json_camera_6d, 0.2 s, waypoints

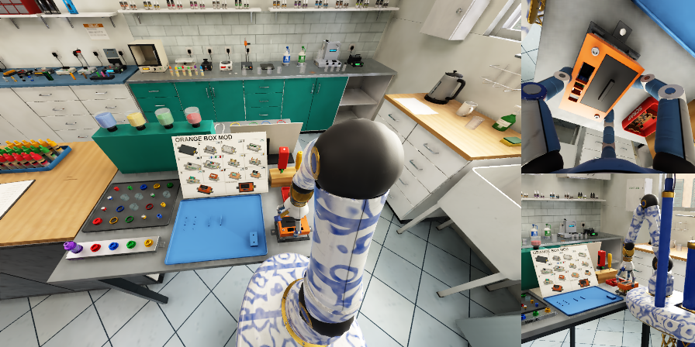R 130 192 719, -1 66 75, -10 -75 66, 81, tips 0 -60 146, 35 23 146, -37 23 146. Base. Camera 717, 0 -68 -73
{"arm": {"position": [0.130, 0.192, 0.719], "rotation": [-0.995, 0.072, -0.074, -0.102, -0.748, 0.656], "gripper": 0.081, "thumb": [0.000, -0.060, 0.146], "index": [0.035, 0.023, 0.146], "middle": [-0.037, 0.023, 0.146]}, "base": [0.000, 0.000, 0.000]}

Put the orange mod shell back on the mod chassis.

{"arm": {"position": [0.130, 0.196, 0.723], "rotation": [-0.995, 0.072, -0.074, -0.103, -0.747, 0.656], "gripper": 0.066, "thumb": [0.000, -0.038, 0.145], "index": [0.031, 0.007, 0.144], "middle": [-0.035, 0.009, 0.144]}, "base": [0.000, 0.000, 0.000]}
